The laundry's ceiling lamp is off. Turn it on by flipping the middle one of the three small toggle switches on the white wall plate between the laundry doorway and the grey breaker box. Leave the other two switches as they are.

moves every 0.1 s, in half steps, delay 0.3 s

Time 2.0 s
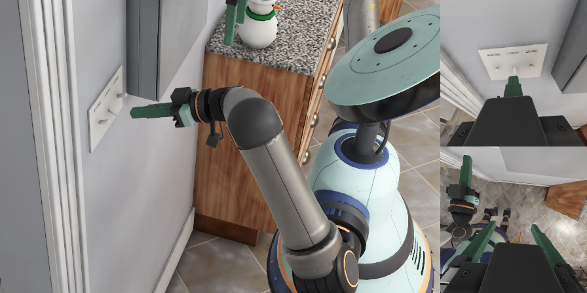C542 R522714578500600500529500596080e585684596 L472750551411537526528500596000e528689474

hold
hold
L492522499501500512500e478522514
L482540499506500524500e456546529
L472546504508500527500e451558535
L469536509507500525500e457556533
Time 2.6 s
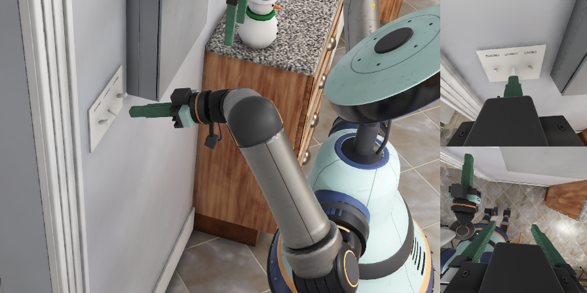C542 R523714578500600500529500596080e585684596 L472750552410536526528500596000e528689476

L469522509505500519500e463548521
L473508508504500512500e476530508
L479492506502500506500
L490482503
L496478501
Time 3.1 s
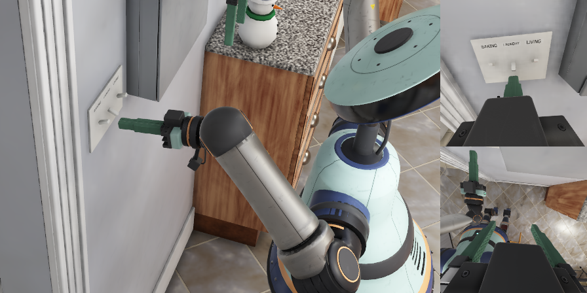C542 R523714578500600500529500596080e585684596 L465759553405515528528501596000e517702483

L500482500
L500482500
L500486500
L506488498
L515488496
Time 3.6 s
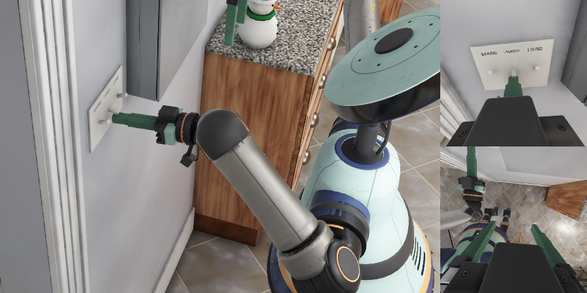C542 R523714578500600500529500596080e585684596 L462756554405513528528500596000e516702482

L522488493499500496500
L527486492497500490500
L533480490495500484500
L534478491494500479500
L522486496
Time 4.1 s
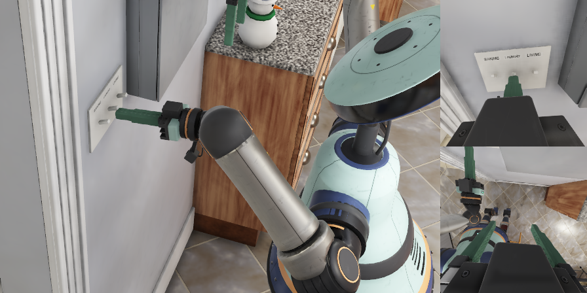C542 R522714578500600500529500596080e585684596 L465752553405514528528500596000e517700480

L506496498499500496500
hold
L498500501
L503500500500500500540
L519498495499500496540
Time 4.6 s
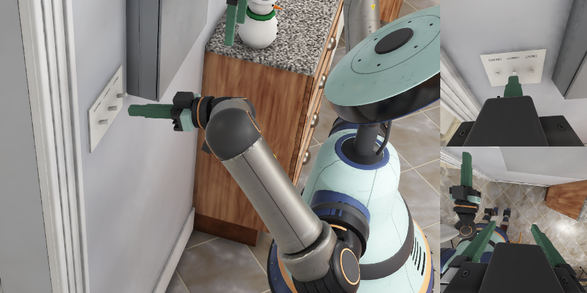C542 R523714578500600500529500596080e585684596 L471748551407526527528500596000e519695474

L537494489497500490540
L551484484495500486540
L555474483495500484540
L552468485495500484540
L544464489496500485540
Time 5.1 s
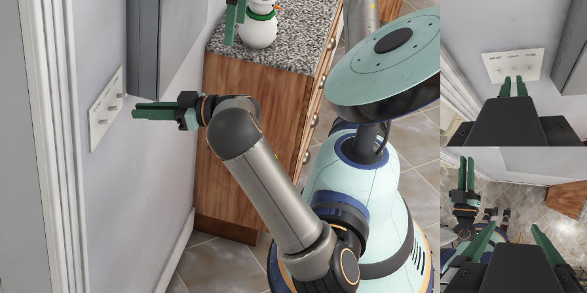C542 R522714578500600500529500596080e585684596 L475748550408530527528500596017e520693473

L533466490497500487536
L524472492497500490500
L514484495
hold
hold
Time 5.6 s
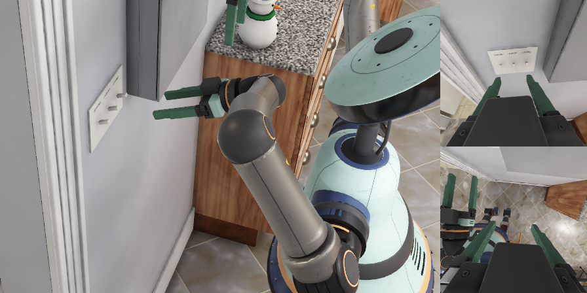C542 R523714578500600500529500596080e585684596 L488740546414543526528500596062e524688465

hold
hold
hold
hold
hold
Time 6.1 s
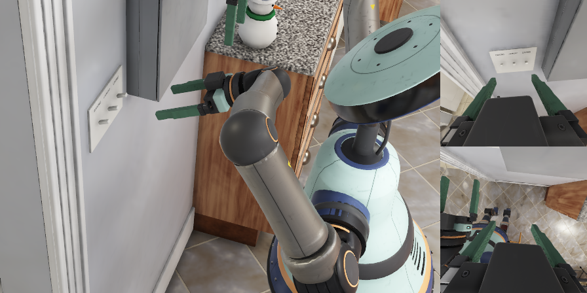C542 R523714578500600500529500596080e585684596 L490737546414545525528500596080e525687464

hold
hold
hold
hold
hold
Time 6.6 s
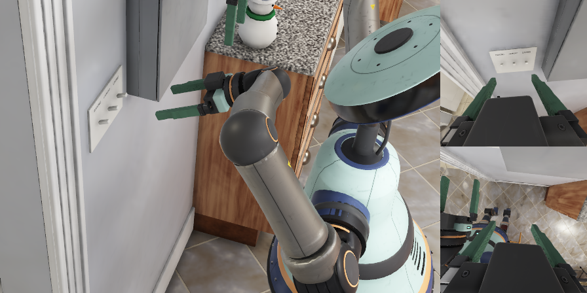C542 R523714578500600500529500596080e585684596 L490738546414545525528500596080e525687464

done
